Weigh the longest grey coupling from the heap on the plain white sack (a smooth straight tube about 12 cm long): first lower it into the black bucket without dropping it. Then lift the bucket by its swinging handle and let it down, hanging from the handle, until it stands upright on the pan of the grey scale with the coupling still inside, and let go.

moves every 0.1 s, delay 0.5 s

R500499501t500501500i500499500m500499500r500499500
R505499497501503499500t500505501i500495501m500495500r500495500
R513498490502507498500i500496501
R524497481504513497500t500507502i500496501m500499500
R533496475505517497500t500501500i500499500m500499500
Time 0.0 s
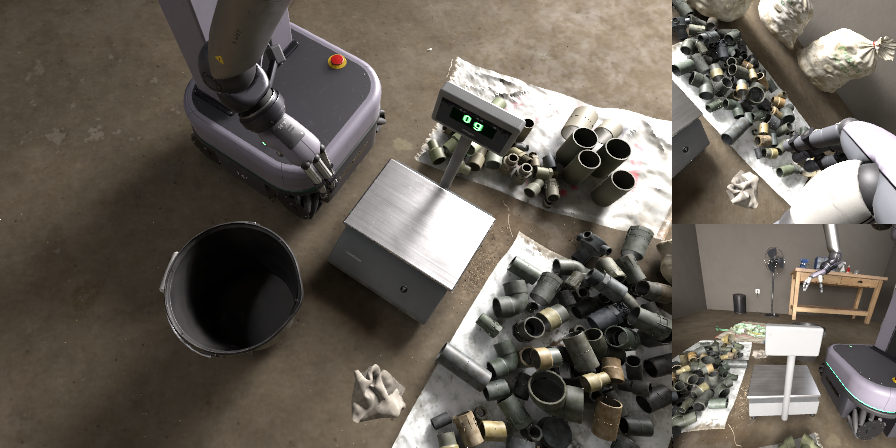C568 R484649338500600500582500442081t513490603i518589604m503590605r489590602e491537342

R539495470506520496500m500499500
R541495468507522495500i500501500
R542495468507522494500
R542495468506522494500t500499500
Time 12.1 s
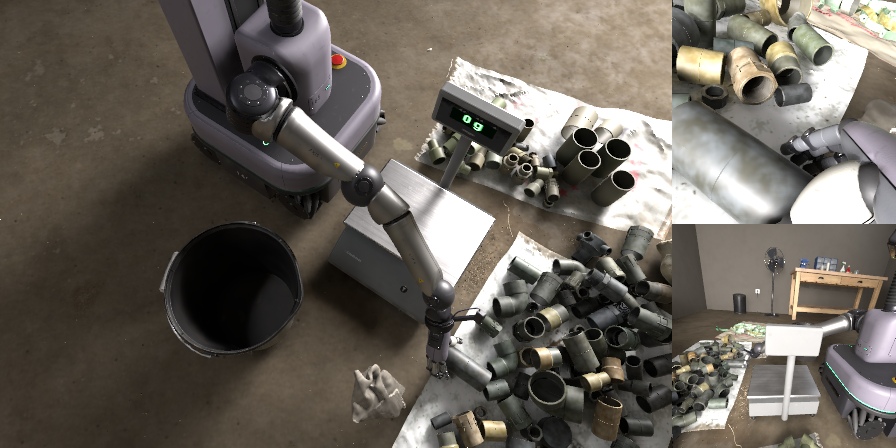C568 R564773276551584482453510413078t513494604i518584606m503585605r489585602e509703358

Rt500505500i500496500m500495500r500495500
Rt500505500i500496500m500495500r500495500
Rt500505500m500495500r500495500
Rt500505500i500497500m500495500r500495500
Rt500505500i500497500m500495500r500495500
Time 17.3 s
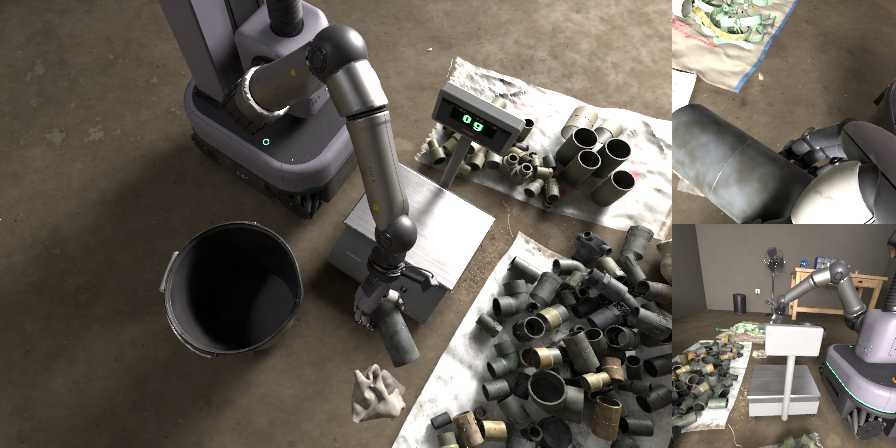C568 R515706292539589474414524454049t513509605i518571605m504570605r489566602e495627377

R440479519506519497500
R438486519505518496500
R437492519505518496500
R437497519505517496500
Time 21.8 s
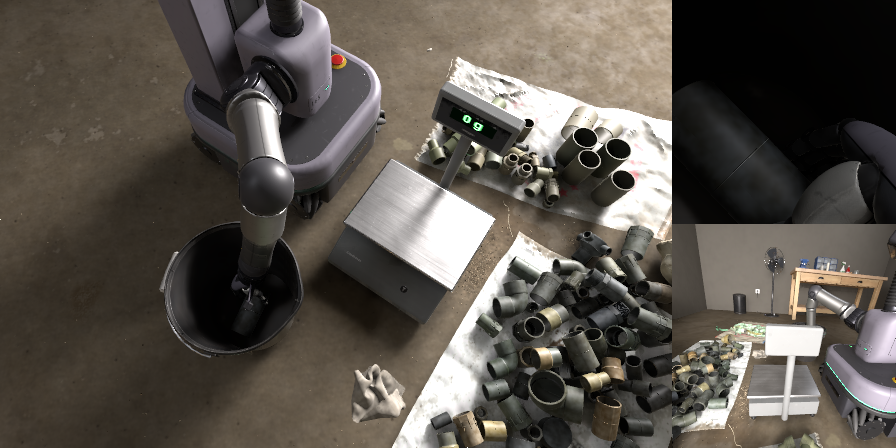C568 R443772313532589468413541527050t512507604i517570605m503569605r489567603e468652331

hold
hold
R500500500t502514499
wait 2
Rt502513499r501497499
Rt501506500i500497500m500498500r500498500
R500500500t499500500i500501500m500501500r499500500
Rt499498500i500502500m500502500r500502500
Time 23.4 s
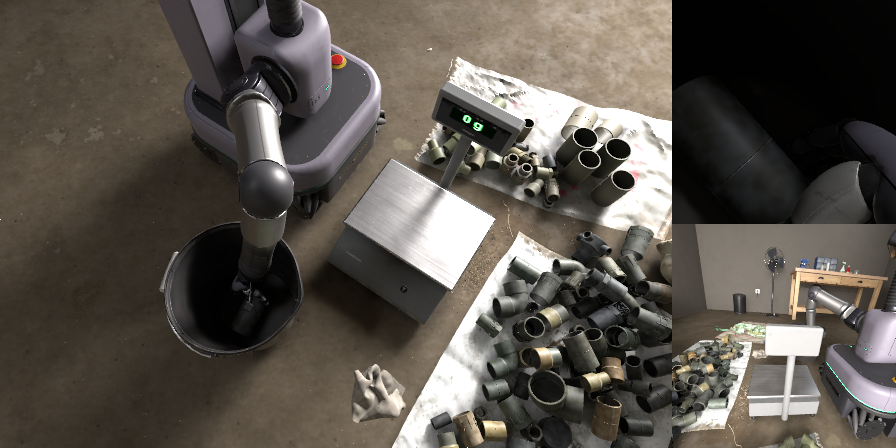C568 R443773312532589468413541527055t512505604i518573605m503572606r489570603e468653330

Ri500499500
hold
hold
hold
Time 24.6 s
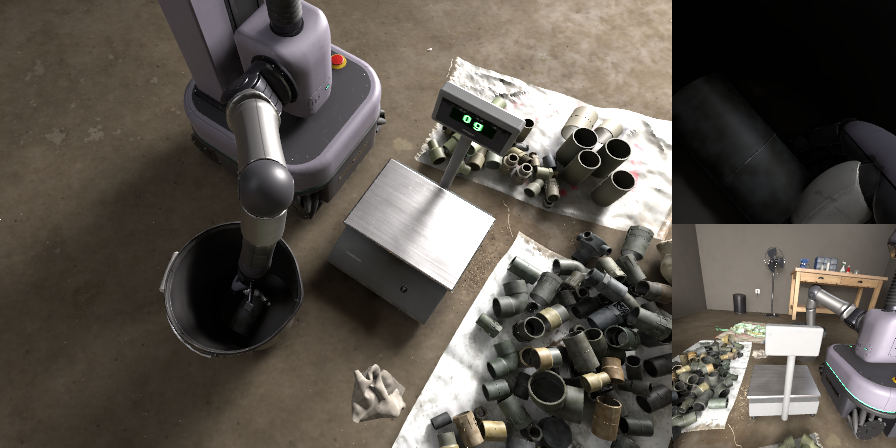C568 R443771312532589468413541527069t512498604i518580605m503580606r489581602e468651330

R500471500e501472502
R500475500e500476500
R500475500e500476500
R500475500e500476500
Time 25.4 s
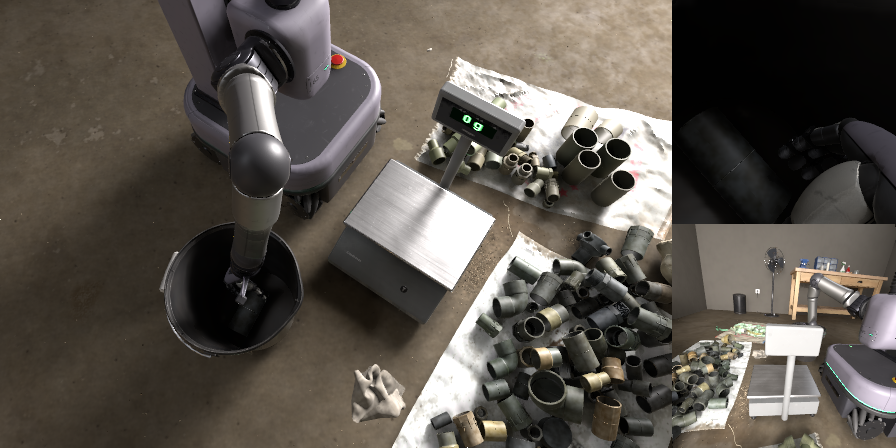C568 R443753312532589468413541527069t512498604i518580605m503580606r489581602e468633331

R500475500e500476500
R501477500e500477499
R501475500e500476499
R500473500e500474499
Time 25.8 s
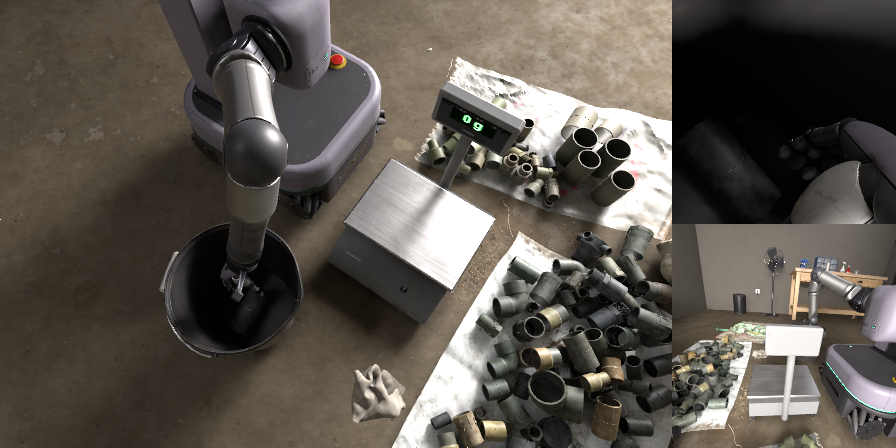C568 R443744313532589468413541527069t512498604i518580605m503580606r489581602e468625331

R500471500e500472500
R500472500e500473500
R500474500e499475499
R500473501e500474500
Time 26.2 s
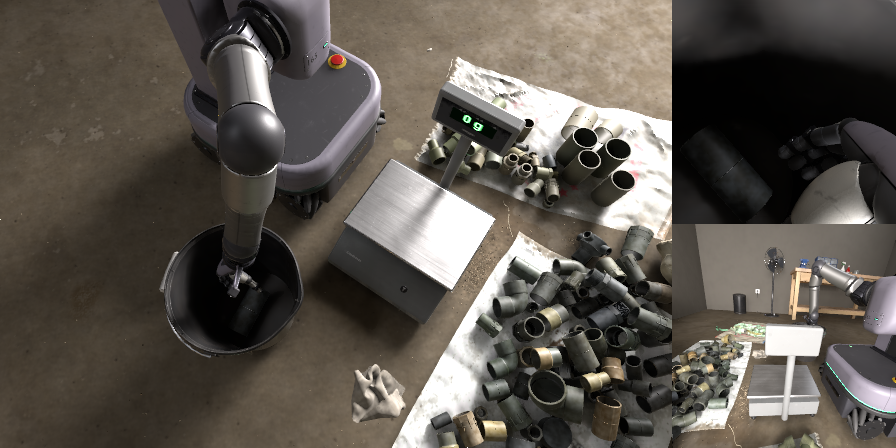C568 R443736312532589468413541527069t512498604i518580605m503580606r489581602e468617331

R500473501e500474500
R500473500e500474500
R500473500e500474499
R500473500e499474499
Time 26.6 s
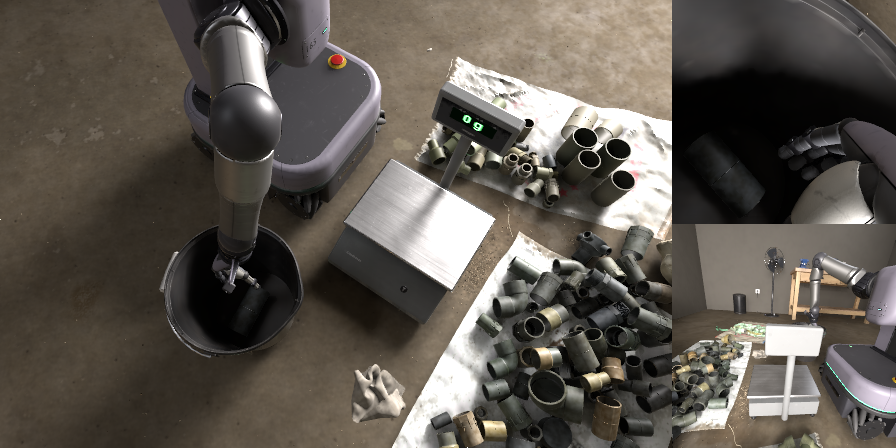C568 R443727312532589468413541527069t512498604i518580605m503580606r489581602e468607331

R500472500e499473499
R500474500e499475499
R500478500e499478498
R500483501e499484497
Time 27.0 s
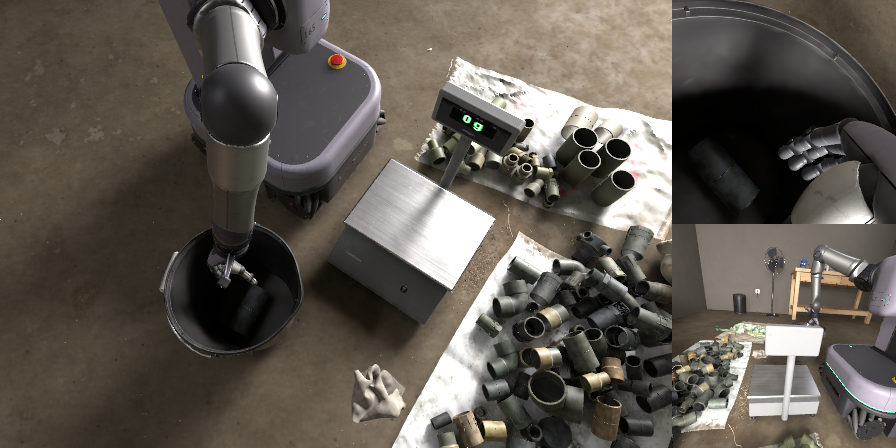C568 R443718312532589468413541527069t512498604i518580605m503580606r489581602e468598331

R500489501
hold
R500497500
hold
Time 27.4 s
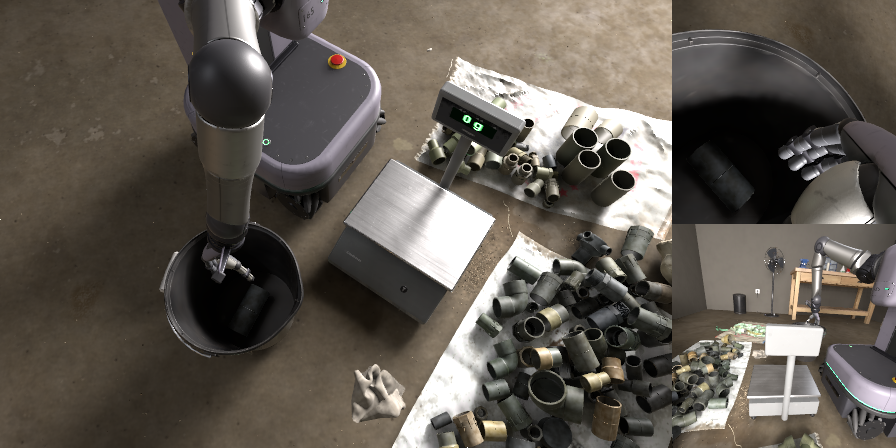C568 R443709312532589469413541527069t512498604i518580605m503580606r489581602e468590331

hold
hold
R500489500
R497481500
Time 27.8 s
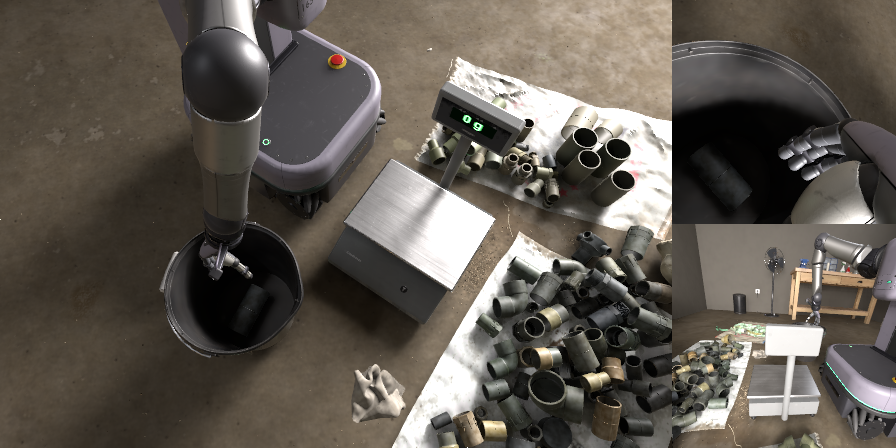C568 R443707313532589468413541527069t512498604i518580605m503580606r489581602e468587330

R484479501500498496500
R468485503501497493500
R453492504502495489500
R447496505503494488500
R450498506504494489500
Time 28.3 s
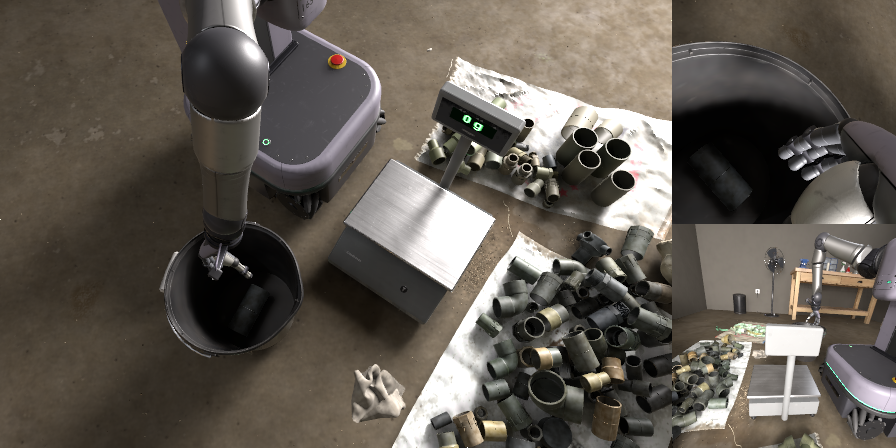C568 R443705312532589468413541527069t512498604i518580605m503580606r489581602e468585331

R456498507504494490500
R461497506503495492500e451502517
R462497506503496492500e467504511
R462496504503496492500e481507505
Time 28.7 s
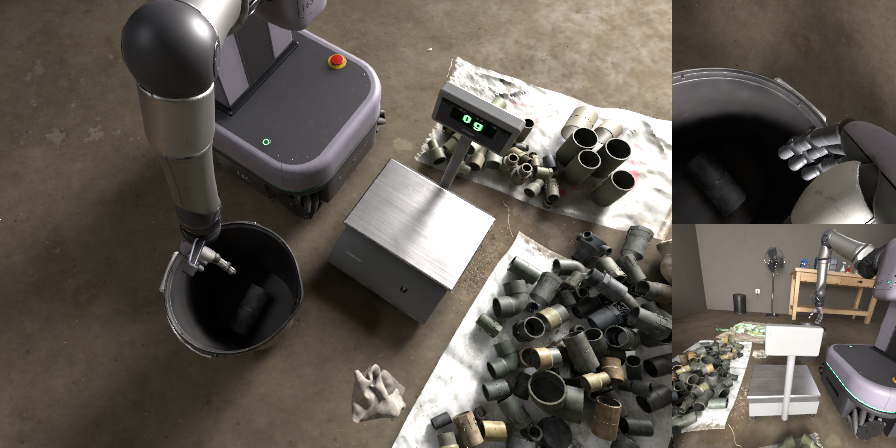C568 R432700313541587471416548525069t512498604i518580605m503580606r489581602e444579333

R464496502502496492500e488508501
R469496501501496493500e491509499
R476496501501497495500e493508499
R486497501501498497500e497505499
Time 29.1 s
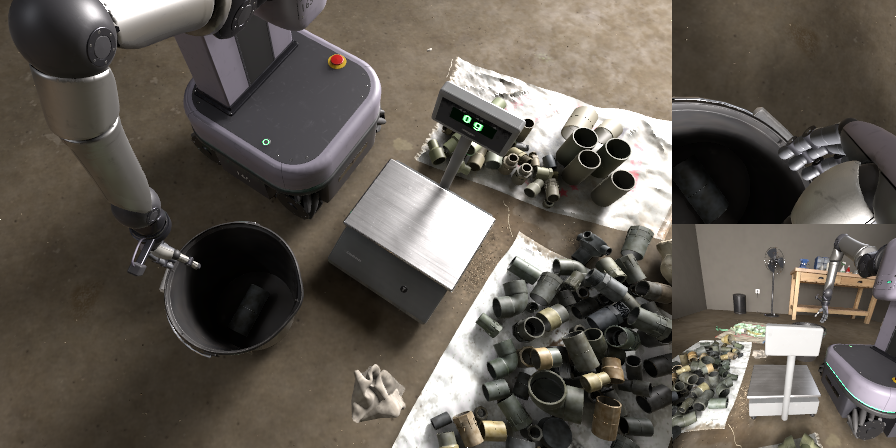C568 R417699315552582478420556521069t512498604i518580605m503580606r489581602e425579339

hold
hold
hold
hold
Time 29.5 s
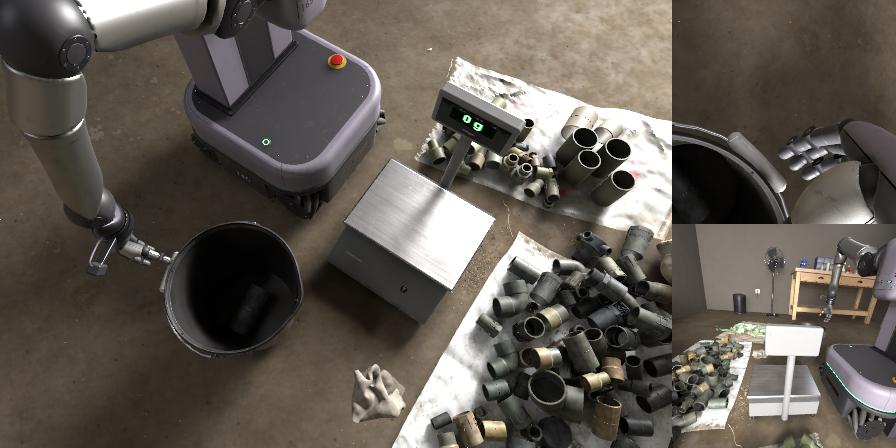C568 R405698316560578482425563520069t512498604i518580605m503580606r489581602e422582339

R502510498500499500500
R503521497500498500500e498520490
R505534497e497530486
R506540498e498535485
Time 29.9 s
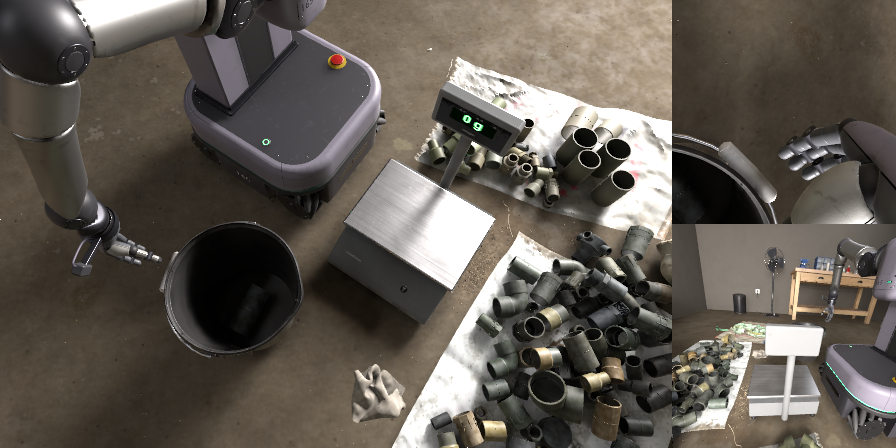C568 R403698316562577483426564520069t512498604i518580605m503580606r489581602e422582339

R508541498e498536487
R509538498e499534489
R509531498e501529491
R510523498e501521494
R511514498e502513496
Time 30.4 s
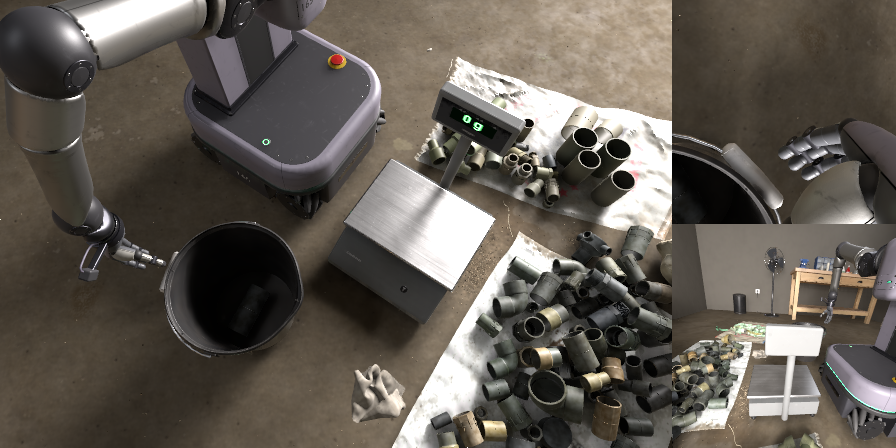C568 R404707315563576485426564518069t512498604i518580605m503580606r489581602e421590335

R510506497
R508502499
R504500500
hold
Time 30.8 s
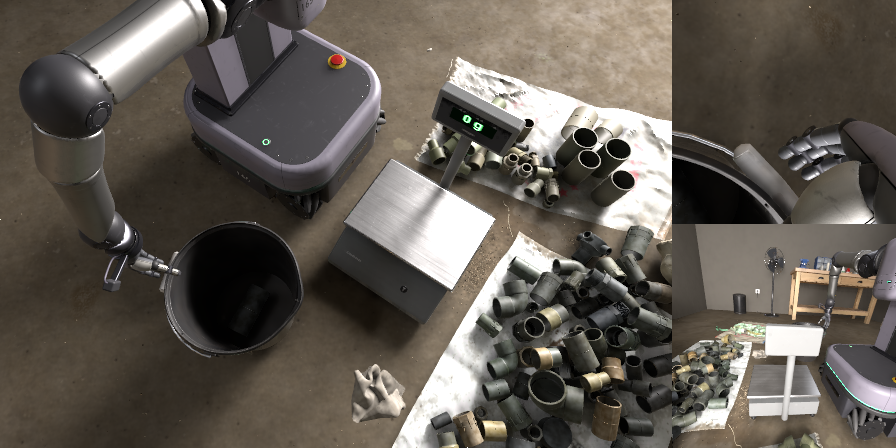C568 R407719314563576485426564518069t512498604i518580605m503580606r489581602e421601332

hold
R499492500t500505500i500496500m500496500r500495500
R499484500t500513500i500489500m500489500r500487500
R499476500t500513500i500489500m500489500r500487500
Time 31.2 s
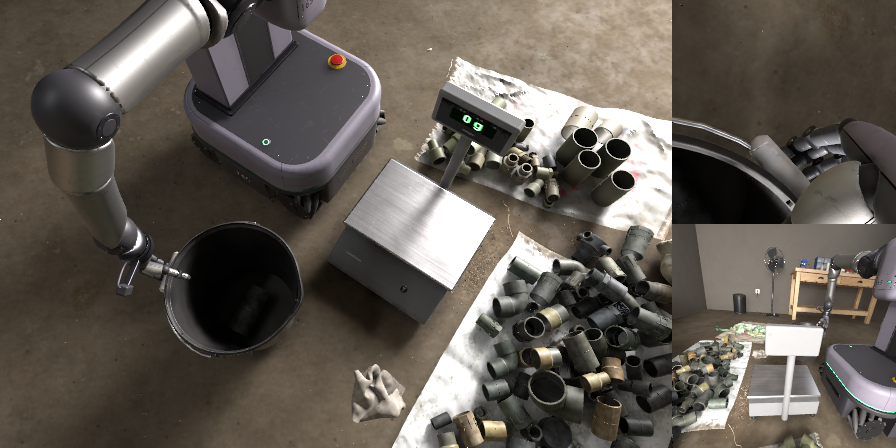C568 R410721314563577485426564518069t512498604i518580605m503580606r489581602e421602331

R499472501t500512500i500489500m500488500r500489500
R500470500t500505500i500497500m500498499r501499500
R502469500t501518497i500491499m500496499r501497500
R510469498t503531491i500483497m500492498r501495499
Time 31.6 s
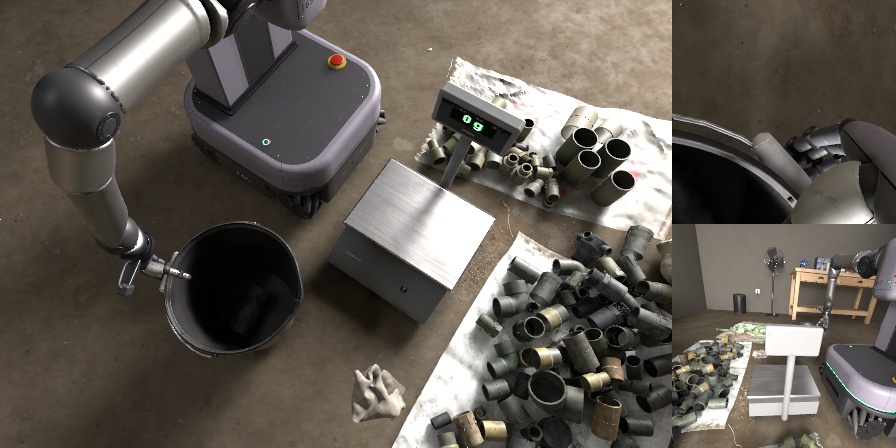C568 R410719314562577485426564518059t512503604i518575606m503576606r489575602e422600331

R518469496t504536485i499478494m500489497r500494499
R525469495t499487503i500504501m500499501r500498500
R528468494t498477505i500507501
R532468493t498473505i501509501m500504502
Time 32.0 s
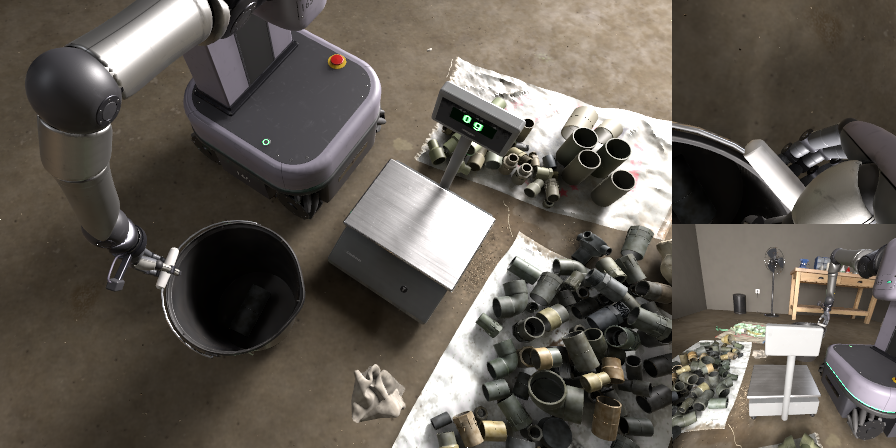C568 R410710314562577485426564518037t513517604i518566605m503567605r490568602e426592332

R535469492t500490501
R537473491t500499500
R538477491t500503500i500499500
R538482491i500497500
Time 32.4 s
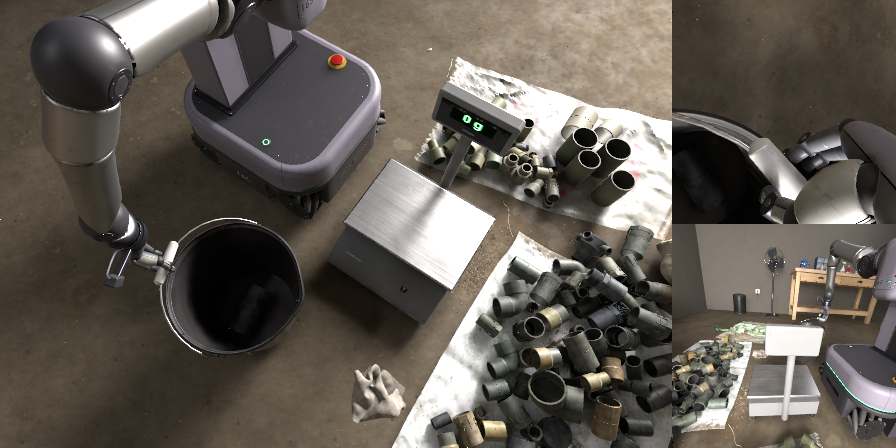C568 R417699312562577484426564518026t513523604i517562605m503562605r490563602e434583333

R537486492t500502500
R534490492i499497500
R530493493i500499500
R525496495
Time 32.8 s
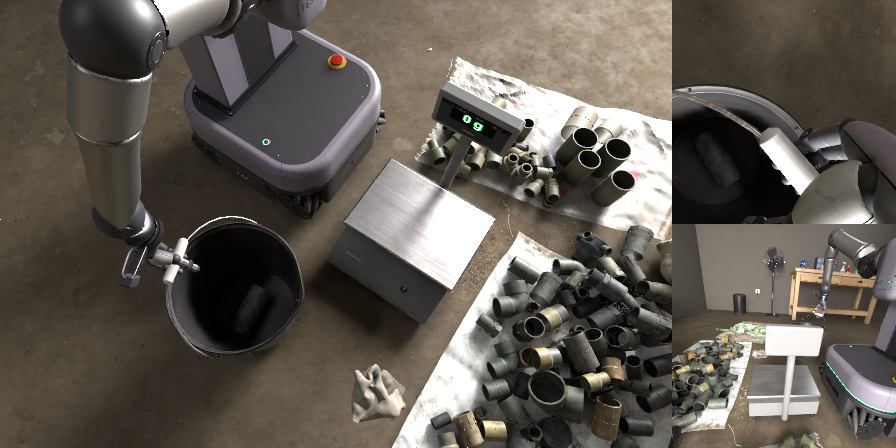C568 R429690309562577484426564518039t512514605i518566605m503564606r490564602e447575335

R520498496
R513499498
hold
hold
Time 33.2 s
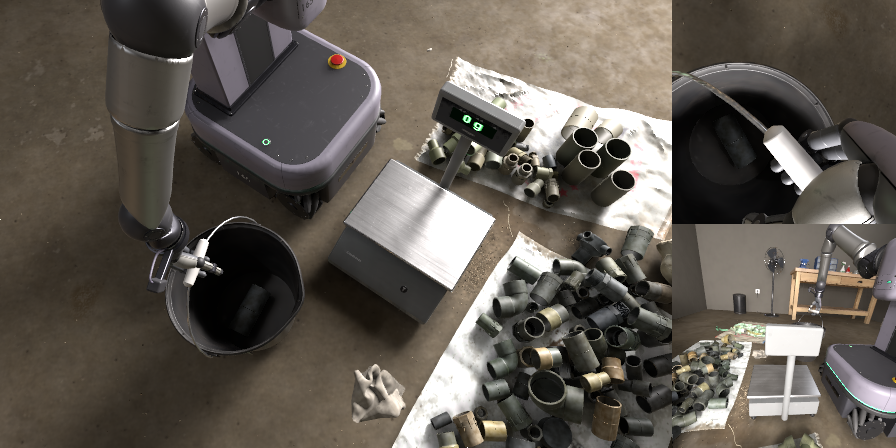C568 R441686306562577485426564518035t513515605i518563605m503564606r490564602e457572337

hold
Rt500504500i500496500m500495500r500496500
Rt500505500i500495500m500494500
Rt500505500i500495500m500494500r500496500
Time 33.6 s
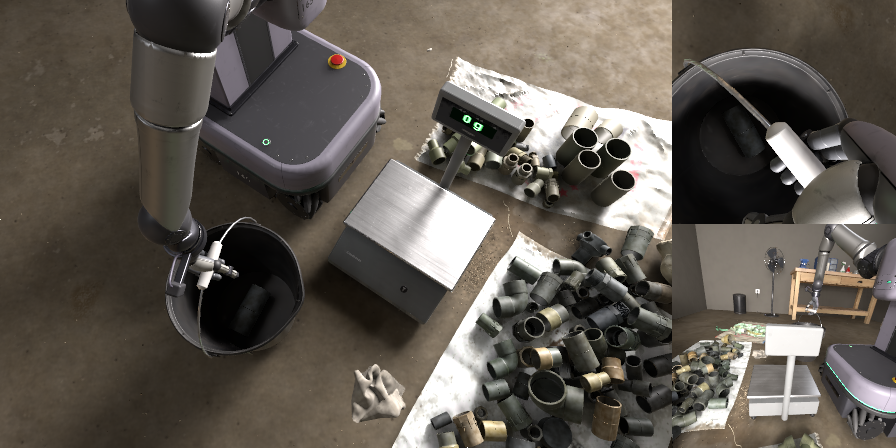C568 R446686305562577485426564518035t513515605i518563605m503564606r490564602e461572338

Rt500505500i500495500m500494500r500496500
Rt500505500i499500500m500494500r500496500
Rt500505500i500501500m500494500r500496500
Rt500504500m500494500r500496500
Rt500505500m500494500r500496500
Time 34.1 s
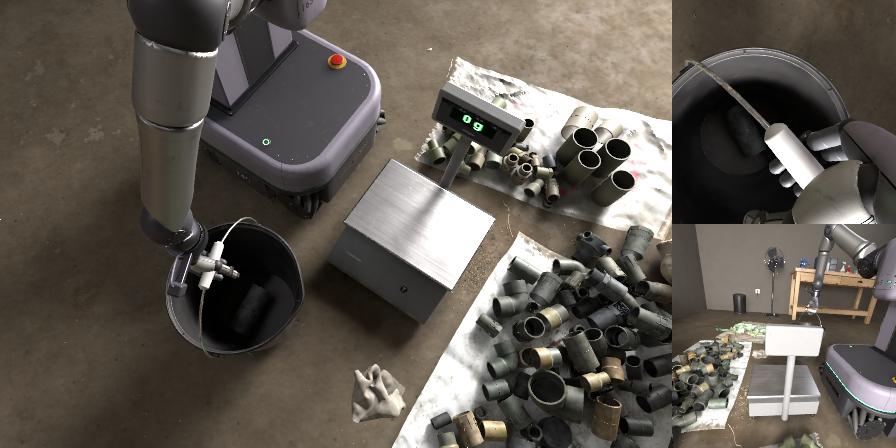C568 R446686305562577485426564518028t513519605i518560605m503559606r490560602e461572338

Rt500505500m500494500r500496500
Rt500505500m500494499r500496500
Rt500505500m500499499r500496500
Rt500505500r500496500
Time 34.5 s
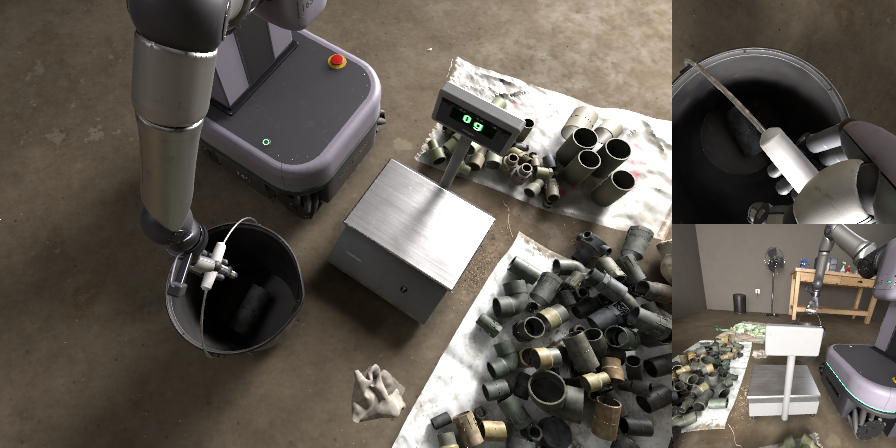C568 R446686305563577485426564518017t513525605i518559605m503551606r490555602e461572338

R500499500t500505500r500496500
Rt500502499i500498500m500499500r499500500
Rt500506497i500495499m500496499r500499500
Rt501510496i499492499m500495499r500498499
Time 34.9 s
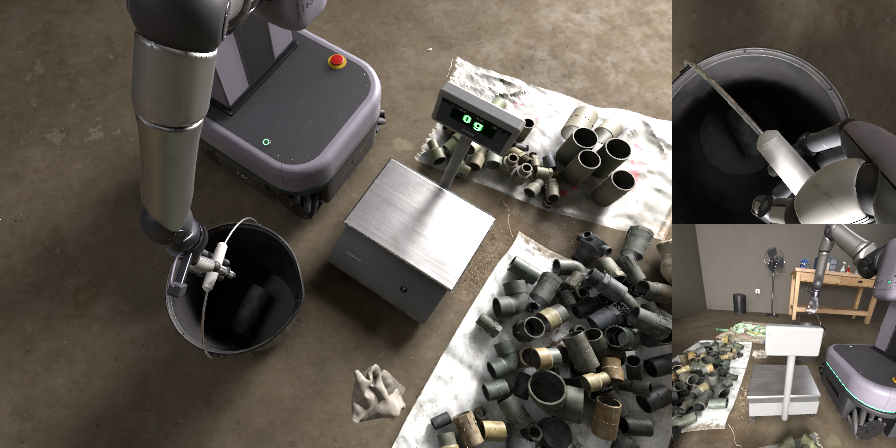C568 R446686305563577485426564518010t513530605i518559605m503546606r490550602e461572338

Rt501512495i499492498m500495498
hold
Rt500506498m501495498
R500497500r500498499
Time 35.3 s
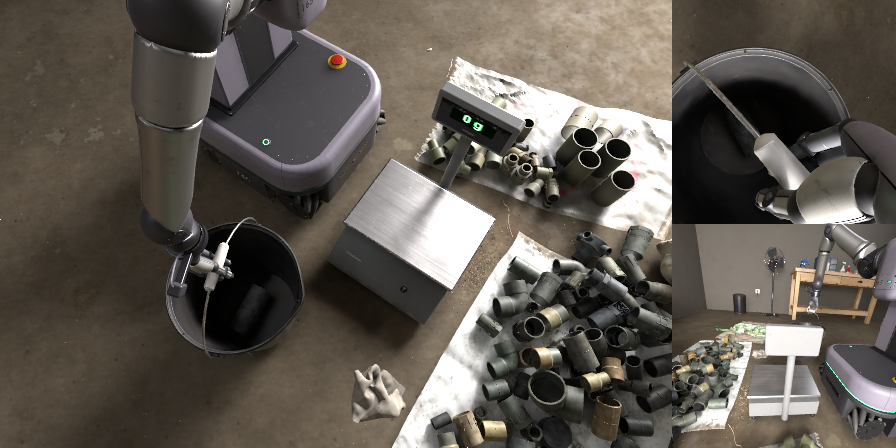C568 R446686305563576485426564518004t513535604i518558605m503546605r489549602e461572338

R500495500
R500492500
R500489501t500506497m500494497
R500486501i500497499
R499483501
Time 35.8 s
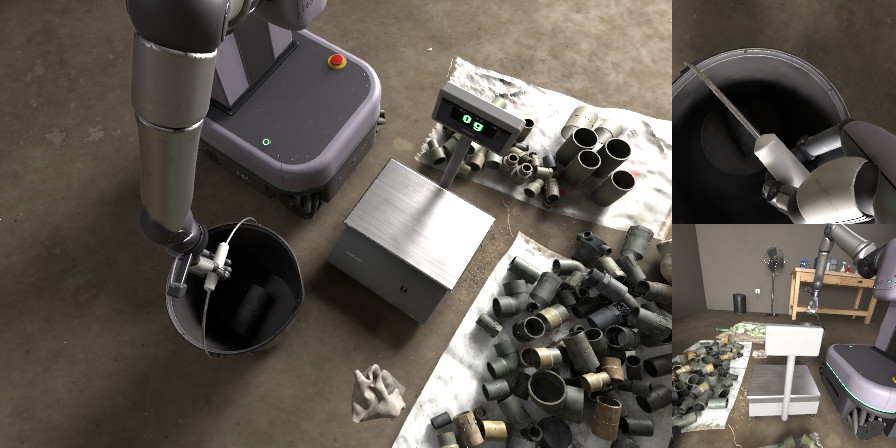C568 R446686305563577485426564518000t513541602i517551604m503544605r489547602e461572338

R500481500r501499500
R500481501
R500482501t499505498
R499485501
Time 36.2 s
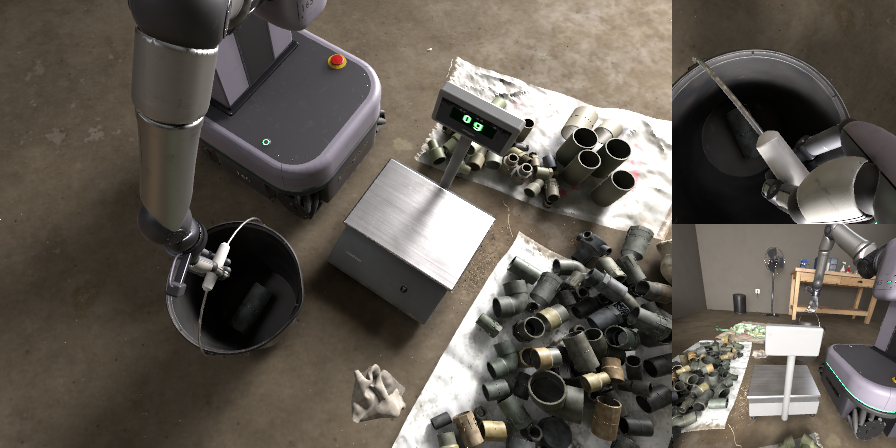C568 R446684305563576485426565518000t514542602i517552604m503544605r489547601e462571339

hold
hold
R500497500
hold
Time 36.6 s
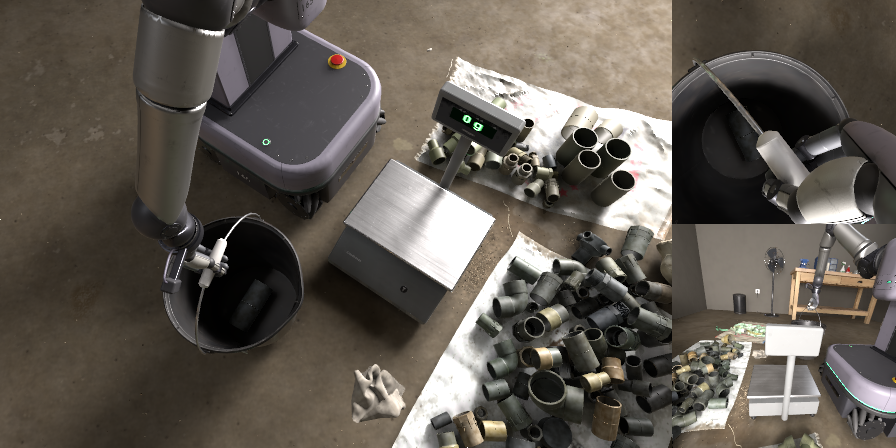C568 R446678305563576485426564518000t514542602i517551604m503544605r490547602e464568342

hold
hold
R501496501
R502493502
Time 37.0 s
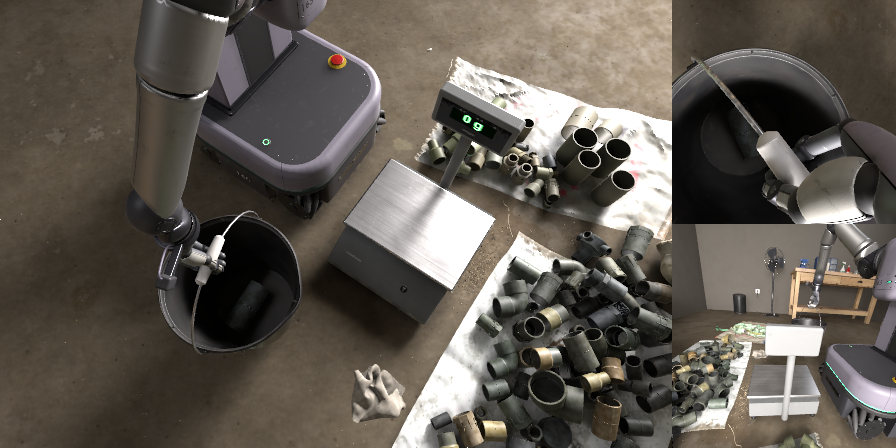C568 R446676305563576484426565518000t514542602i517551604m503544605r490547602e465567343

R504489503
R506484504500499501500
R509478505500498501500
R511473506
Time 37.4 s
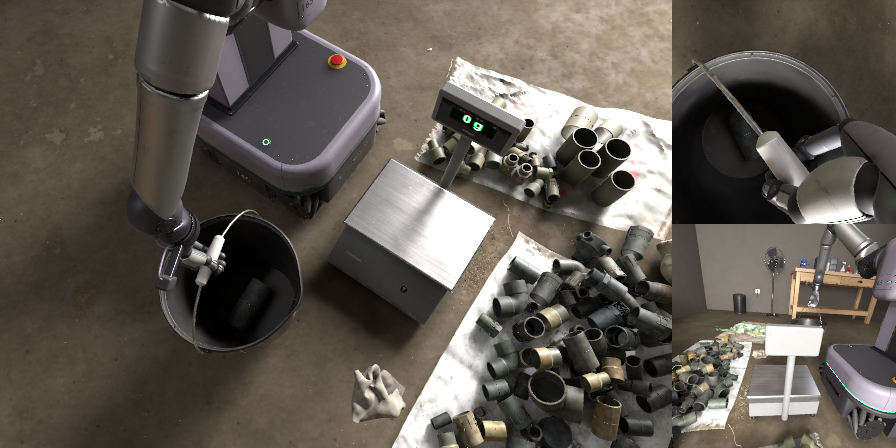C568 R446676305563576485426565518000t514542602i517551604m503544605r490547602e465567343

R515468507500498500500
R519464509500497500500t499505498
R526462513500496500500
R534463517500494500500
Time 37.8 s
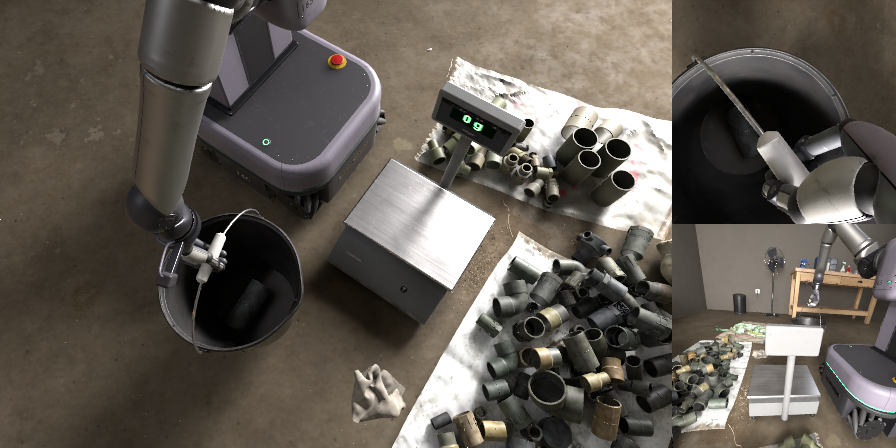C568 R447672306562577485425564518000t514542602i517551604m503544605r490547602e468564347

R544470521501493500500
R550478524501491500500
R555486526501491500500
R557492527500490500500
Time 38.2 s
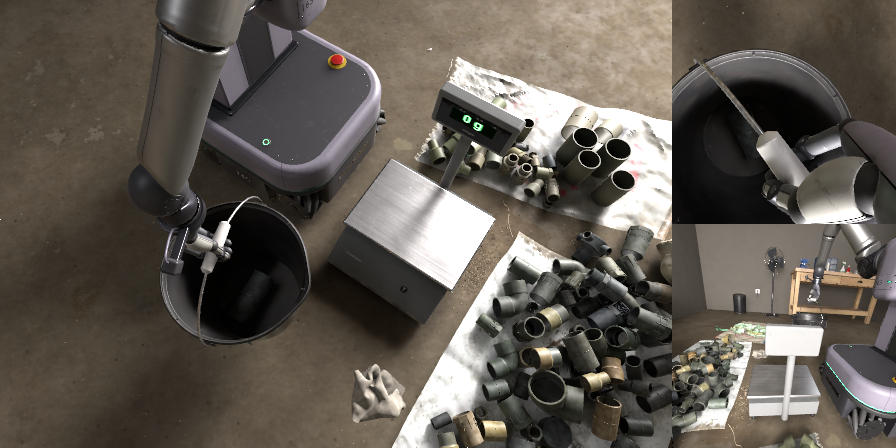C568 R454661309563577487425564515000t514542602i517551604m503544605r490547602e475559357

R557495527500490500500m501494497
R557497528500491500500e512499537
R557497528501491500500e500494532
R558497528500491500500e491491526
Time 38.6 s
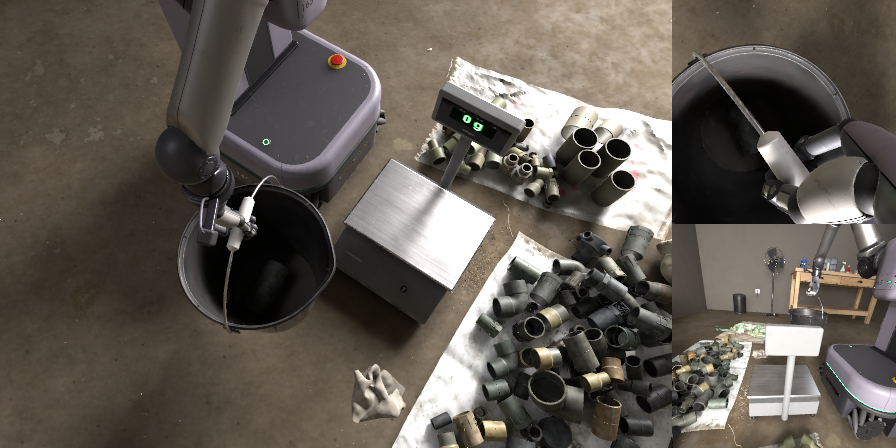C568 R467653315564577492424564509000t514542602i517551604m503544605r490547602e485556372

R558497527500491500500e488491519
R558497527500492499500e488492513
R558498527500492499500e489494507
R558498527500492499500e491496502
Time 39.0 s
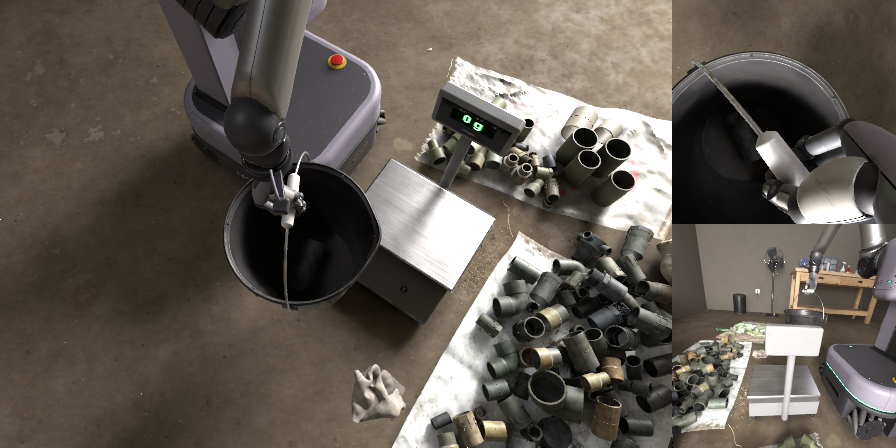C568 R487652324564577499423564501000t514542602i517551604m504544605r490547602e491556385

R557498526500492500500e494498497
R555498526500492500500e497499493
R551498524500493499500t498505498e501501491
R546499522500494499500e503502490
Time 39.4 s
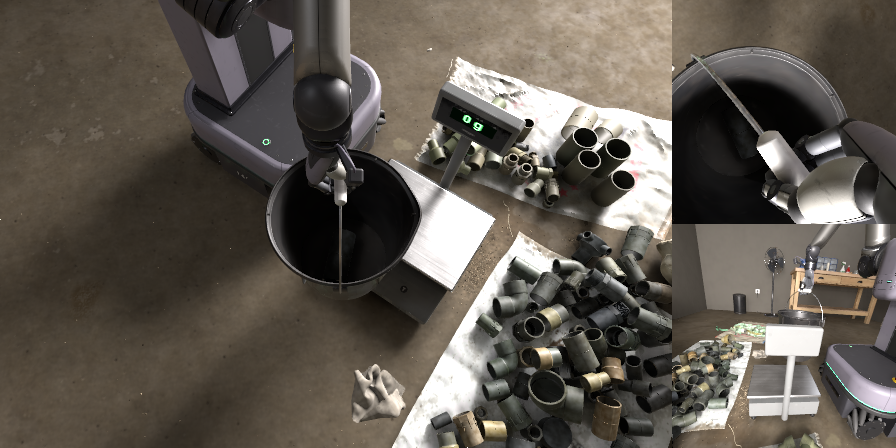C568 R507652334563577505423564494000t514542602i517551604m504544605r490547602e487554391

R541499520500495499500e504503488
R537499518500495500500e505504488
R532499515500495500500e507505491
R527500513500496500500e508506493
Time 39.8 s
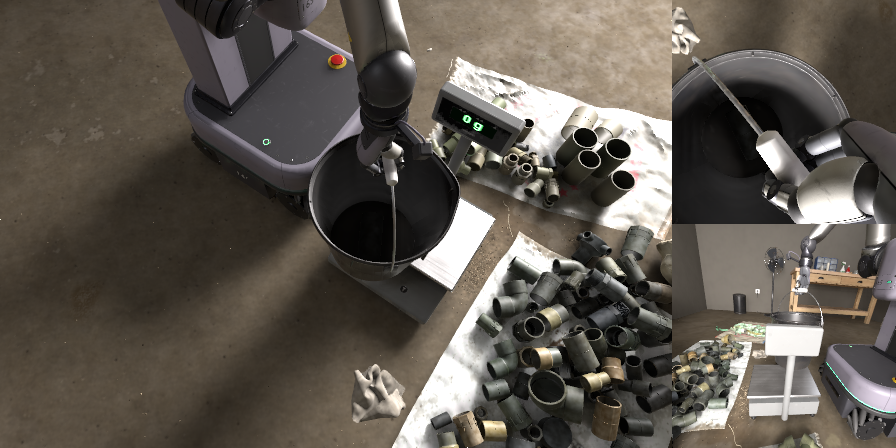C568 R528652344562577512424564486000t514542602i517551604m504544605r490547602e486553389

R521502511500497500500m500493497e508506494
R517503509e507505494
R512505506500498500500e507505495
R508506504
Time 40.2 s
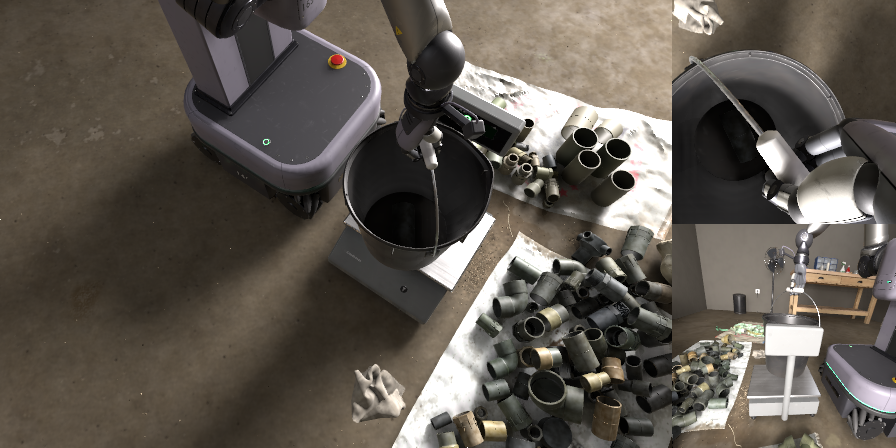C568 R540653349562577515425564482000t514542602i517551604m504544605r490547602e488555386

R504507502
R501507501
R500507501
R499507500
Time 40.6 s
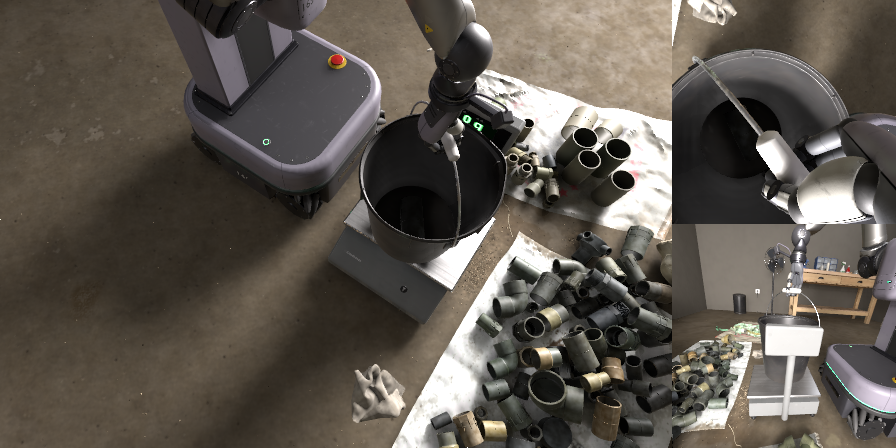C568 R547654353561577517426564479000t514541602i517551604m504544605r490547602e491557384

R499506500
R499504500
R499502501
R499501501t499505498
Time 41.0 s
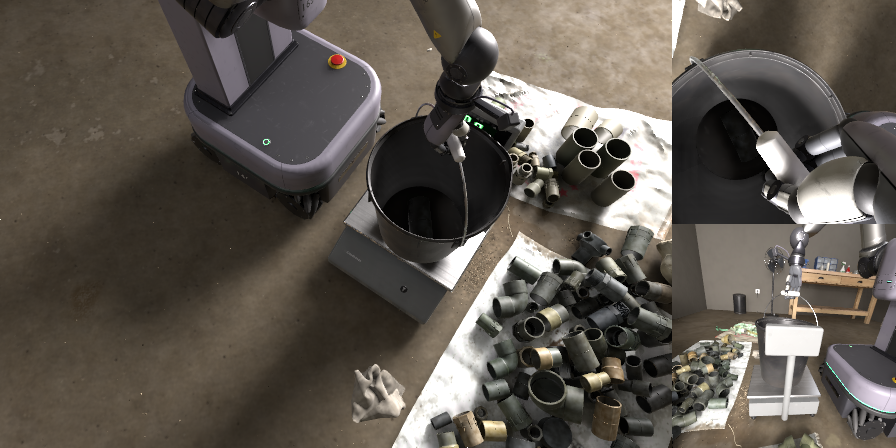C568 R549657354561577518426564478000t514541602i517551604m504544605r490547602e493558383

Ri501498500
hold
hold
R500501500t499503499i500499500m500497499
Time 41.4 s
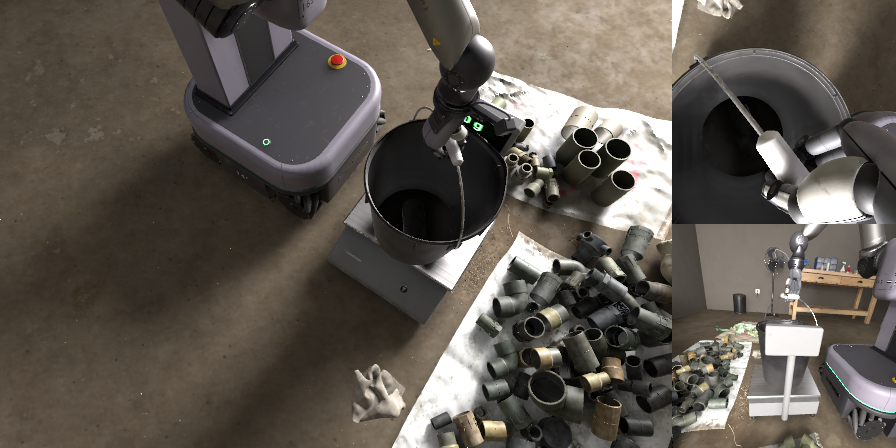C568 R549660353561577518426564478000t514541602i517551604m504544605r490547602e494559382

Rt499500500i499500500m500500501r500501500
Rt500499500i499502500m500502500r500502500
Rt500497500i500503500m500503500r500503500
Rt500496500i500504500m500504499r500504500
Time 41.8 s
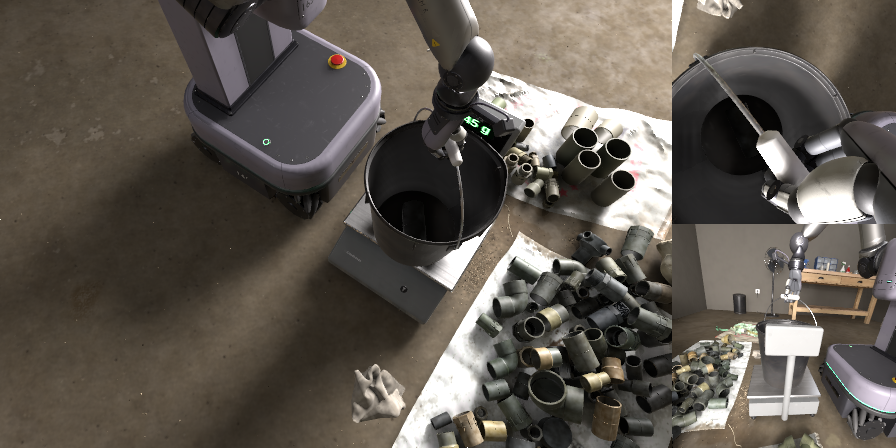C568 R549660354561577518426564478000t514541602i518551604m504543605r490547602e494559382

Rt499487501i500509500m500510500r500508500
Rt499478502i500517501m500517500r500516500
Rt499472502i500524501m500524500r500519501
Rt499475501i500519501m500519501r500515501
